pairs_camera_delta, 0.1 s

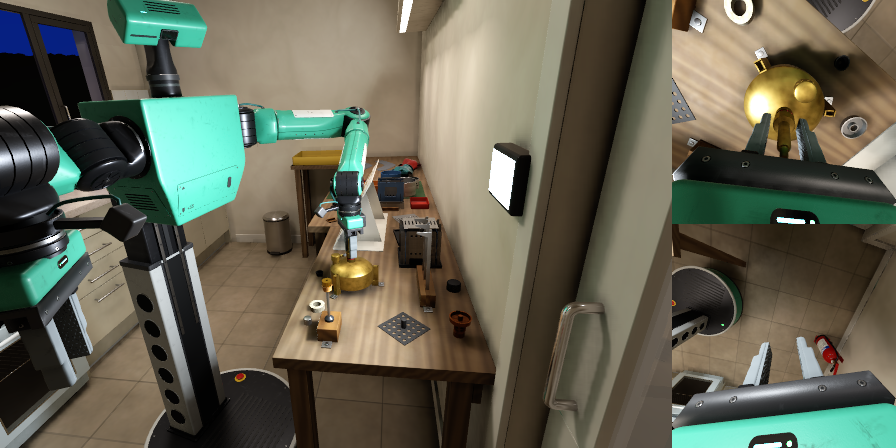R -270 138 350, 5 93 35, 28 33 -90, 34. L 45 81 1039, 5 93 36, -26 -33 91, 35. Base. Camera 566, -5 -93 -36

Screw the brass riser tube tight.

R: position x=+0 y=+1 z=+0 | L: position x=+1 y=+0 z=+0 rotation rx=+0.0 ry=+0.1 rz=+0.0 | base forward=+0 left=+0 turn_left=+0.0
